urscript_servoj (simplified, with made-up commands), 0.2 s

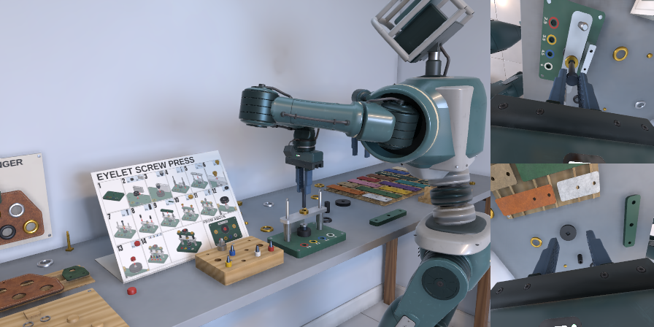R joints 80 80 -77 124 -90 95 -31, 351 -339 194, -1 -1 -100, -96 26 1, 45. L joints 102 37 -106 124 -88 76 -19, 350 107 165, 2 -1 -100, 97 -25 2, 19. Torso joints 437. Base. Camera -272 1241 540, 58 -78 -22, -81 -59 -3
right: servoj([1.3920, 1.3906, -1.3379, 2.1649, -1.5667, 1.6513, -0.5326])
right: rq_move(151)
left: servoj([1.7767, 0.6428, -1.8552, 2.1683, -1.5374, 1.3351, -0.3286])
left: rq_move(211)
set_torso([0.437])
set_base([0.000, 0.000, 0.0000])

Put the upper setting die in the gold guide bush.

left: servoj([1.7650, 0.6411, -1.8647, 2.1686, -1.5570, 1.3259, -0.3231])
left: rq_move(255)
set_base([0.000, 0.000, 0.0002])
